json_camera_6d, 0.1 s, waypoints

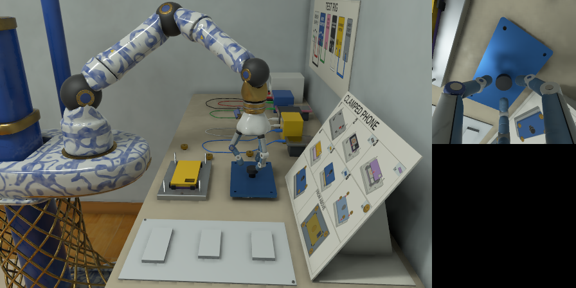R 104 49 1019, 2 92 39, 100 1 -6, 47, tips 0 -32 146, 27 16 146, -27 15 146. Base. Camera 505, -1 -92 -38
{"arm": {"position": [0.104, 0.049, 1.019], "rotation": [0.063, -0.390, 0.919, 0.998, 0.009, -0.064], "gripper": 0.047, "thumb": [0.000, -0.032, 0.146], "index": [0.027, 0.016, 0.146], "middle": [-0.027, 0.015, 0.146]}, "base": [0.000, 0.000, 0.000]}

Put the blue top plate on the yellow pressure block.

{"arm": {"position": [0.104, 0.062, 1.025], "rotation": [0.054, -0.383, 0.922, 0.998, 0.008, -0.055], "gripper": 0.048, "thumb": [0.000, -0.032, 0.146], "index": [0.027, 0.016, 0.146], "middle": [-0.027, 0.016, 0.146]}, "base": [0.000, 0.000, -0.001]}
